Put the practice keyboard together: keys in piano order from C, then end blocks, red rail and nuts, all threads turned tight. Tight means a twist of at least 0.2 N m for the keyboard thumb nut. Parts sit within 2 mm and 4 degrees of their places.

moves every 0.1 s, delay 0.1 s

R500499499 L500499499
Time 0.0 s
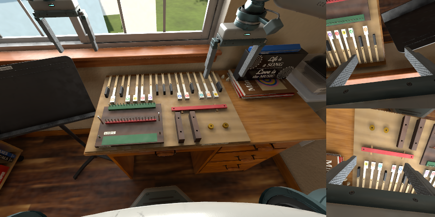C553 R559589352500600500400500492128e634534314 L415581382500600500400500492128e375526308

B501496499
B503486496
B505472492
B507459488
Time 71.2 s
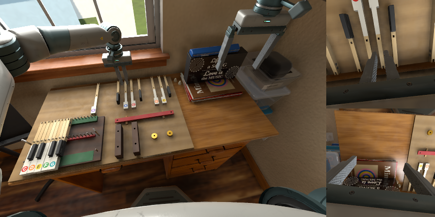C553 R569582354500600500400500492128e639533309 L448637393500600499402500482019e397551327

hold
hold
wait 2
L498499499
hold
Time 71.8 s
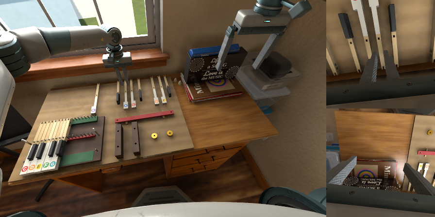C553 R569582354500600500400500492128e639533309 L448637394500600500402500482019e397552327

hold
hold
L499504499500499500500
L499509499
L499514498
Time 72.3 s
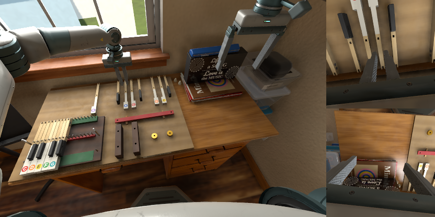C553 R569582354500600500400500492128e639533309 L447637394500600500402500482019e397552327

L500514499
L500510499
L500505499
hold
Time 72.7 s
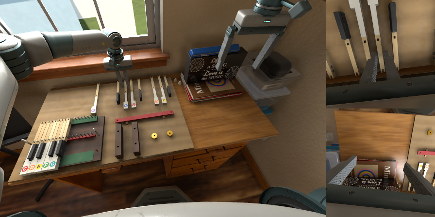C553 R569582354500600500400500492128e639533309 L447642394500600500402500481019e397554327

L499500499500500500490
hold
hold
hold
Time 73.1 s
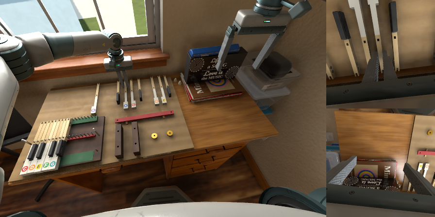C553 R569582354500600500400500492128e639533309 L447642394500600500402500481012e398555327

L500498499500500500496
L500489499e502493500
L499476497e499486499
L494460490e490475494
L487451479
L477454464
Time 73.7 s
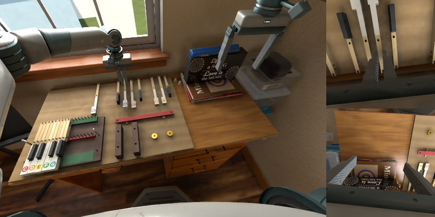C553 R569582354500600500400500492128e639533309 L447637393500600500402500481012e396551326

L468463451
L463474443
L460481438
L459487436
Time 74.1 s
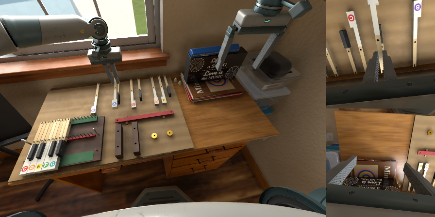C553 R569582354500600500400500492128e639533309 L439624380500600501402500481012e382541317

L459492436e449493453
L459496435
L459498435
L459499435
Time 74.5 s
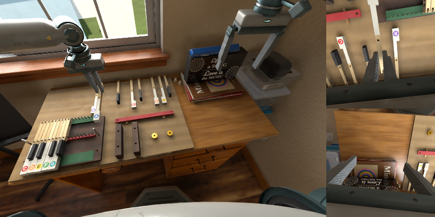C553 R569581354500600500400500492128e639533309 L426620360500600501402500481012e364539302

L459500435
L459500435
L460500436e463510436
L464502443e469510440
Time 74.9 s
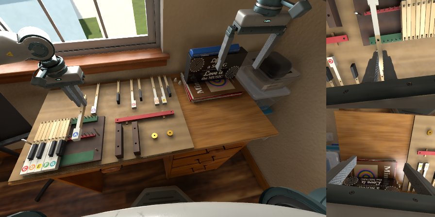C553 R569581354500600500400500492128e639533309 L413620340500600501402500481012e350541283

L470507451e476511448
L479514466e486512467
L488519480e492511482
L495516491
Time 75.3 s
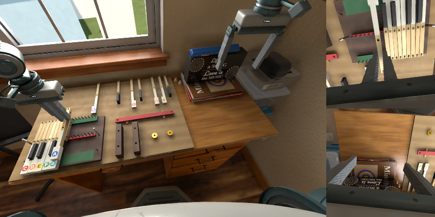C553 R569581354500600500400500492128e639533310 L402622324500600501402500481012e341545265

hold
L500503498
hold
hold
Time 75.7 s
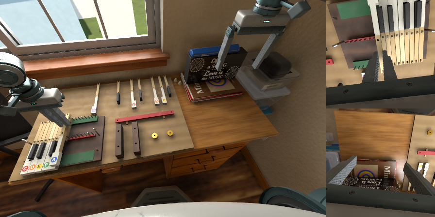C553 R569582354500600500400500492128e639533309 L401627321500600500402500481012e340547263

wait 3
L501499500
L502499500
hold
hold
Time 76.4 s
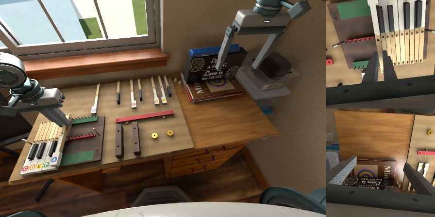C553 R569582354500600500400500492128e639533309 L401627321500600500402500481012e340547263

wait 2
L500500499501500500500
L500502499
L500507499
L500512499
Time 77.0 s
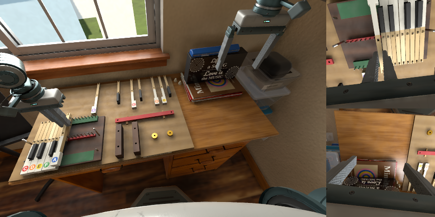C553 R569582354500600500400500492128e639533309 L401627321500600500402500481012e340547263

L500517499
L500519499500500500510
L500514499500500500507
L500508499
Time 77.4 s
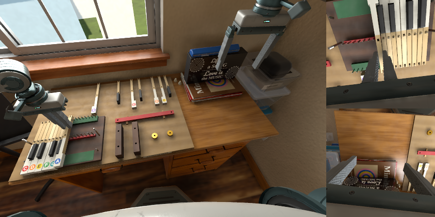C553 R569582354500600500400500492128e639533309 L401632322500600501402500481021e340549264

hold
L501498499
L501490501
L504481505
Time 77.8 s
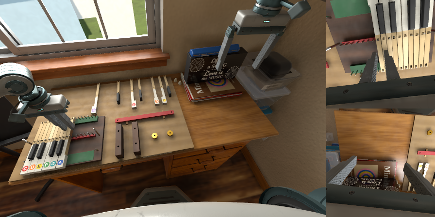C553 R569582354500600500400500492128e639533309 L401634321500600500402500481019e340550264

L512481521e509487523
L521485538
L528493553
L532498560
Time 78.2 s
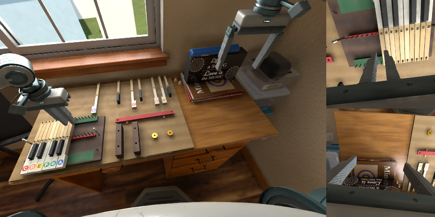C553 R569581354500600500400500492128e639533310 L404629327500600500402500482019e343546270

L533501562
L533502562e539496560
L533502561e541495556
L534501562
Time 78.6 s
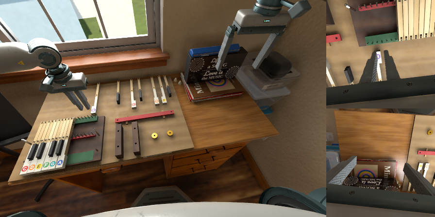C553 R569582354500600500400500492128e639533309 L414629347500600499402500481019e353544289

L534502562
L534502562
L533502562
L532502561
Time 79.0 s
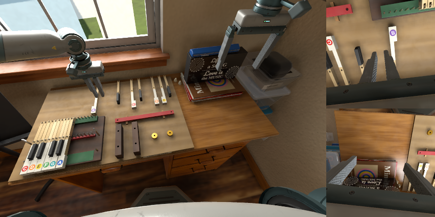C553 R569582354500600500400500492128e639533309 L425630367500600499402500481019e368544306

L530504557
L526507550
L518514535
L510518521
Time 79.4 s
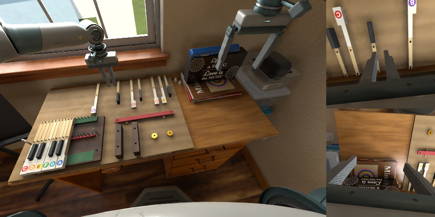C553 R569582354500600500400500492128e639533309 L435631386500600499402500481019e384547319

L504516509
hold
hold
hold
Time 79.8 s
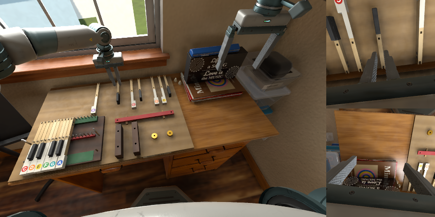C553 R569582354500600500400500492128e639533309 L438636392500600500402500482019e390551323

hold
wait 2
L498499499
hold
hold
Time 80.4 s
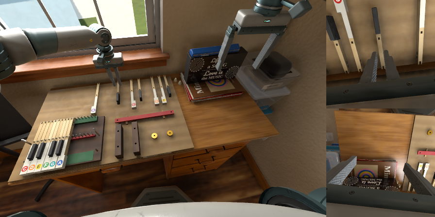C553 R569582354500600500400500492128e639533309 L437637392500600500402500481019e390551323

hold
hold
L499505499
L499511499
L499515499e505507503
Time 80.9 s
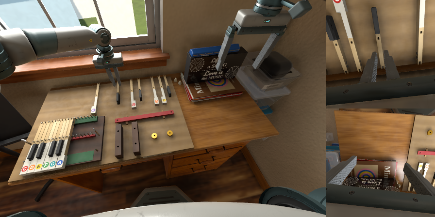C553 R569582354500600500400500492128e639533309 L437637392500600500402500481019e389551323

L500515499500501500500
L500510499
L500506498
hold
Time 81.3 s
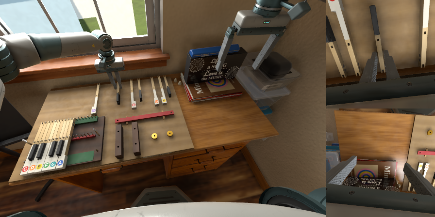C553 R569582354500600500400500492128e639533309 L437643392500600500402500482019e390553323

L500500499500500500490
hold
hold
hold
L499498499500500499497
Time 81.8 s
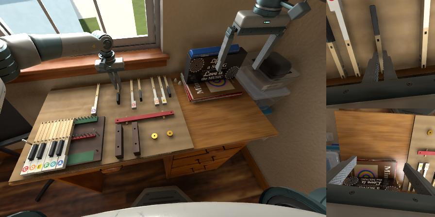C553 R569582354500600500400500492128e639533309 L437643392500600500402500482012e390554324

L499489499500500499504
L499478498
L497462492500500500500
L493452484
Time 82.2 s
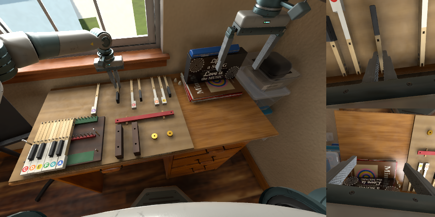C553 R569582354500600500400500492128e639533309 L437639391500600500402500482012e390553323

L485454469
L478462455
L473473445
L471479440e454485461
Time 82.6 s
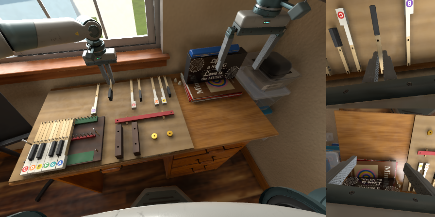C553 R569582354500600500400500492128e639533309 L432626382500600501402500482012e381544317

L470485437e455488458
L470490436
L470495435
L470498435
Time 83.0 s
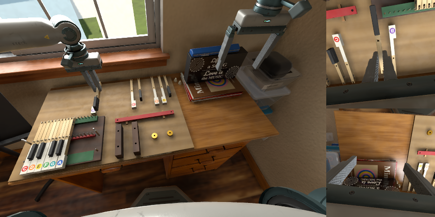C553 R569581354500600500400500492128e639533309 L423620362500600501402500482012e366539303

L470499435
L470500435e464505449
L470500435e466505446
L471501437
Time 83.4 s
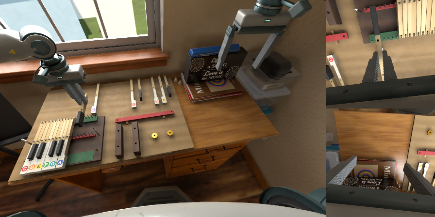C553 R569581354500600500400500492128e639533309 L413620342500600501402500482012e352541287

L474503444
L479507454
L486514470
L492519483
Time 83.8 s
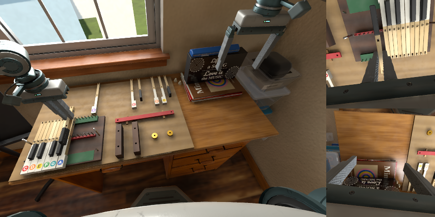C553 R569582354500600500400500492128e639533310 L405622325500600501402501482012e343544270

L497516492
hold
hold
hold
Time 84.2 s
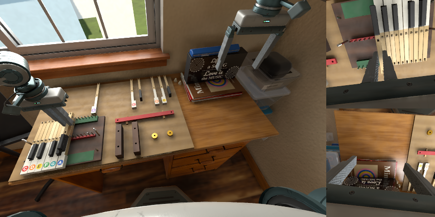C553 R569582354500600500400500492128e639533309 L404627322500600500402500482012e341546266

hold
hold
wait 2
L502499499
hold
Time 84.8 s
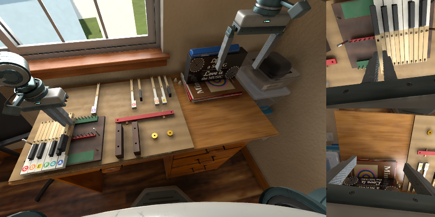C553 R569582354500600500400500492128e639533309 L404627322500600500402500482012e341547266

hold
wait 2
L500501500
L500504499
L500509499
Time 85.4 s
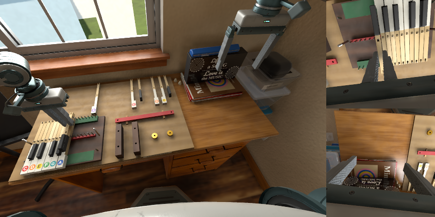C553 R569582354500600500400500492128e639533309 L404627322500600500402500482012e341547266

L500513499
L500516499
L500518499501500501510
L501513499501500500507
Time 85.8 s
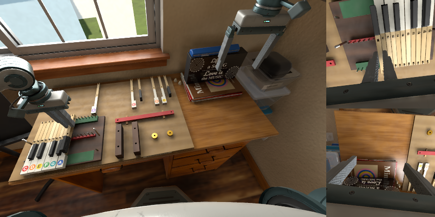C553 R569582354500600500400500492128e639533309 L404631322500600500402500482012e341548267

L501506500
L501493501500500500500e502494504
L500483505
L502481521
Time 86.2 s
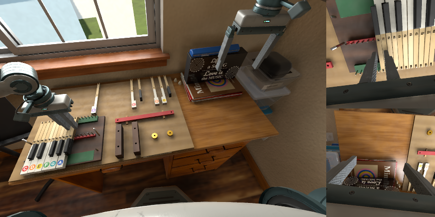C553 R569582354500600500400500492128e639533309 L404634322500600500402500482019e341549267

L503485540
L505493556
L506498564e524493547
L506501567e528494550
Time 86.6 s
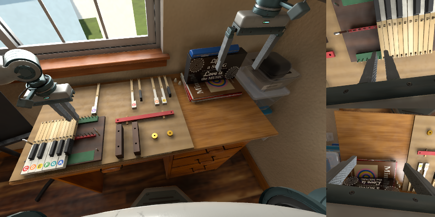C553 R569582354500600500400500492128e639533310 L405629330500600500402500482019e345546275

L506501567e531496550
L506501567e532499548
L506503567e534503547
L506503568e536504545
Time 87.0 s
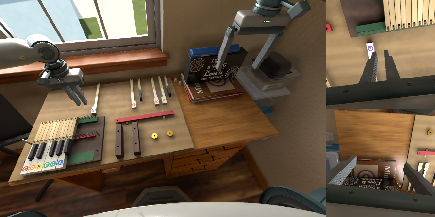C553 R569582354500600500400500492128e639533309 L407630354500600499402500482019e354544290

L506503567e539505545
L505505563
L504508554
L503514538
